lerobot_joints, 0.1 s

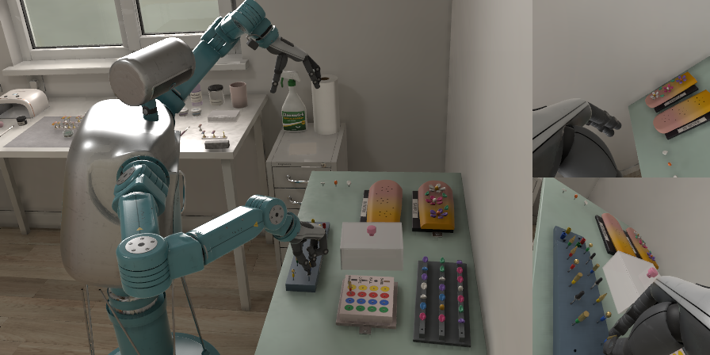R joints -41 91 55 128 79 -49 15, 482 -323 49, 5 3 -100, 89 46 6, 0, tips 15 35 125, 17 52 126, 6 44 71. L joints 145 26 -83 95 92 -98 69, 521 84 337, 0 0 -100, -100 0 0, 96, tips 15 12 123, 21 -106 124, 4 -106 125. Torso joints 151. Base. Camera 340 -1501 879, 4 89 -45, 99 -10 -9
{"right_j1.pos": -41.1, "right_j2.pos": 90.6, "right_j3.pos": 55.2, "right_j4.pos": 128.3, "right_j5.pos": 79.2, "right_j6.pos": -48.7, "right_j7.pos": 15.2, "right_grip.pos": 0, "right_thumb_x.pos": 15.1, "right_thumb_y.pos": 35.2, "right_thumb_z.pos": 124.8, "right_index_x.pos": 16.9, "right_index_y.pos": 51.8, "right_index_z.pos": 125.6, "right_middle_x.pos": 6.5, "right_middle_y.pos": 43.6, "right_middle_z.pos": 71.2, "left_j1.pos": 144.7, "left_j2.pos": 26.0, "left_j3.pos": -82.5, "left_j4.pos": 95.0, "left_j5.pos": 91.9, "left_j6.pos": -97.9, "left_j7.pos": 69.3, "left_grip.pos": 100, "left_thumb_x.pos": 15.2, "left_thumb_y.pos": 12.0, "left_thumb_z.pos": 123.1, "left_index_x.pos": 21.2, "left_index_y.pos": -105.7, "left_index_z.pos": 124.2, "left_middle_x.pos": 4.1, "left_middle_y.pos": -106.2, "left_middle_z.pos": 125.3, "t1.pos": 151.3, "forward.pos": 0.0, "left.pos": 0.0, "turn_left.pos": 0.0}

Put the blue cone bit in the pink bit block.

{"right_j1.pos": -40.4, "right_j2.pos": 90.6, "right_j3.pos": 55.7, "right_j4.pos": 128.4, "right_j5.pos": 79.9, "right_j6.pos": -49.5, "right_j7.pos": 15.0, "right_grip.pos": 0, "right_thumb_x.pos": 15.9, "right_thumb_y.pos": 41.7, "right_thumb_z.pos": 123.0, "right_index_x.pos": 16.7, "right_index_y.pos": 50.9, "right_index_z.pos": 124.6, "right_middle_x.pos": 6.5, "right_middle_y.pos": 43.6, "right_middle_z.pos": 68.2, "left_j1.pos": 144.7, "left_j2.pos": 26.0, "left_j3.pos": -82.5, "left_j4.pos": 95.0, "left_j5.pos": 91.9, "left_j6.pos": -97.9, "left_j7.pos": 69.3, "left_grip.pos": 100, "left_thumb_x.pos": 15.2, "left_thumb_y.pos": 12.0, "left_thumb_z.pos": 123.1, "left_index_x.pos": 21.2, "left_index_y.pos": -105.7, "left_index_z.pos": 124.2, "left_middle_x.pos": 4.1, "left_middle_y.pos": -106.2, "left_middle_z.pos": 125.3, "t1.pos": 151.3, "forward.pos": 0.0, "left.pos": 0.0, "turn_left.pos": 0.0}
